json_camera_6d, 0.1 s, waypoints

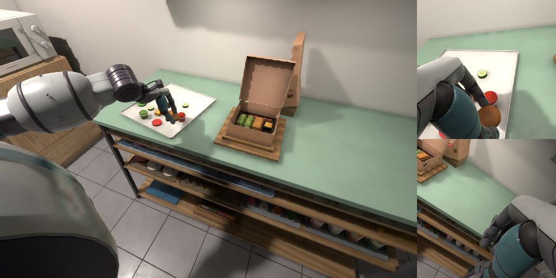R 433 173 177, 0 72 70, 37 -65 66, 22, tips 21 36 153, 30 80 154, 6 79 154. L -146 -96 767, 36 68 64, -2 69 -72, 22, tips 22 -30 153, 22 -88 154, 9 -55 80. Base. Head 44 44. Camera 539, 0 -72 -69
{"right": {"position": [0.433, 0.173, 0.177], "rotation": [-0.928, -0.258, 0.269, 0.373, -0.648, 0.664], "gripper": 0.022, "thumb": [0.021, 0.036, 0.153], "index": [0.030, 0.080, 0.154], "middle": [0.006, 0.079, 0.154]}, "left": {"position": [-0.146, -0.096, 0.767], "rotation": [0.933, -0.245, -0.262, -0.022, 0.690, -0.724], "gripper": 0.022, "thumb": [0.022, -0.030, 0.153], "index": [0.022, -0.088, 0.154], "middle": [0.009, -0.055, 0.080]}, "base": [0.000, 0.000, 0.000], "head": [0.767, 0.767]}

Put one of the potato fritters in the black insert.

{"right": {"position": [0.434, 0.172, 0.178], "rotation": [-0.928, -0.258, 0.269, 0.373, -0.648, 0.664], "gripper": 0.022, "thumb": [0.021, 0.037, 0.153], "index": [0.030, 0.080, 0.154], "middle": [0.006, 0.079, 0.154]}, "left": {"position": [-0.059, -0.112, 0.725], "rotation": [0.885, -0.047, -0.463, -0.323, 0.654, -0.685], "gripper": 0.007, "thumb": [0.022, -0.035, 0.152], "index": [0.022, -0.084, 0.154], "middle": [0.009, -0.055, 0.080]}, "base": [0.000, 0.000, 0.000], "head": [0.761, 0.754]}
